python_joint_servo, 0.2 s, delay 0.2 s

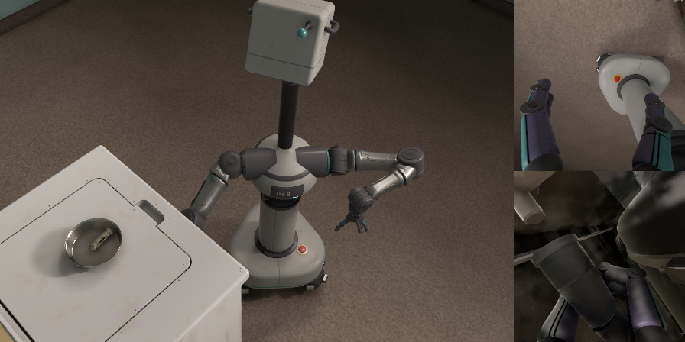R joints 63 40 124 85 -37 70 24, 523 -311 815, 76 -57 31, -37 -78 -51, 0, tips 0 17 69, 8 -9 72, -8 -9 72. L joints 142 69 49 140 107 83 -27, 220 215 679, 0 0 -100, 0 -100 0, 83, tips 0 50 96, 8 -49 97, -8 -49 97. Torso joints 16. Camera 1115 -200 2161, -61 6 -79, 7 100 2
right.servo_j([1.099, 0.700, 2.172, 1.488, -0.640, 1.221, 0.425])
right.gripper.move(0.000)
right.move_thumb(0.000, 0.017, 0.069)
right.move_index(0.008, -0.009, 0.072)
right.move_middle(-0.008, -0.009, 0.072)
left.servo_j([2.479, 1.202, 0.851, 2.436, 1.874, 1.450, -0.468])
left.gripper.move(0.083)
left.move_thumb(0.000, 0.050, 0.096)
left.move_index(0.008, -0.049, 0.097)
left.move_middle(-0.008, -0.049, 0.097)
torso.move(0.016)

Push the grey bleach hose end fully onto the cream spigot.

right.servo_j([1.122, 0.696, 2.172, 1.478, -0.638, 1.221, 0.413])
right.move_thumb(0.000, 0.020, 0.054)
right.move_index(0.008, -0.014, 0.065)
right.move_middle(-0.008, -0.014, 0.065)
